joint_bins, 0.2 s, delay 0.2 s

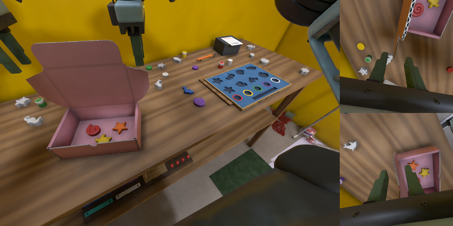R joints 153 18 -103 73 -62 96 -19, 572 -103 233, 0 0 -100, -95 31 0, 32. L joints 143 14 -89 44 99 -107 -76, 658 179 233, 0 0 -100, -95 30 -1, 32. Torso joints 306. Base. Head -24 48. Camera 217 -32 405, 61 -27 -74, -41 -91 0

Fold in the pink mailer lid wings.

123 131 126 138 124 120 132 74 125 134 119 142 134 139 134 75 129 128 128 128 128 128
